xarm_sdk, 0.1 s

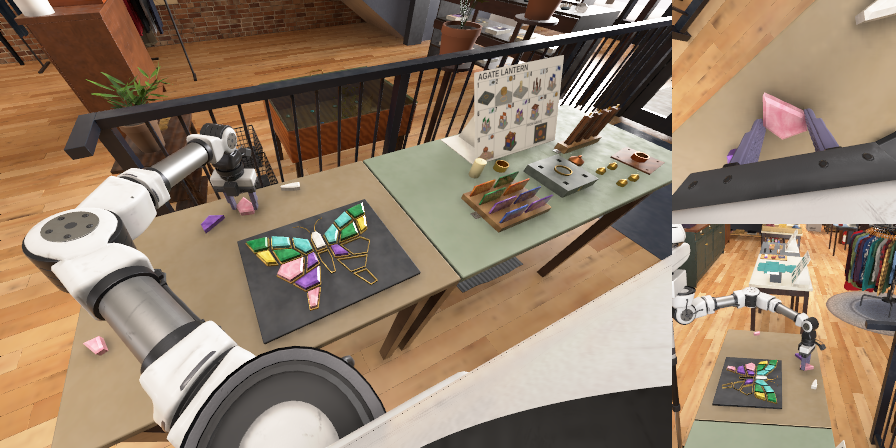R 851 6 21, 0 0 -100, -41 -91 0, 55. Base. Camera 241 -31 574, 59 -26 -76, -40 -92 0
arm.set_servo_cartesian([851.2, 5.8, 20.5, 179.9, 0.1, -23.9])
arm.set_gripper_position(427)
base.move(0.0, 0.0, 0.0)

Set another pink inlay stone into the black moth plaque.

arm.set_servo_cartesian([851.2, 5.8, 29.5, 179.9, 0.1, -23.9])
arm.set_gripper_position(336)
base.move(0.0, 0.2, 0.0)
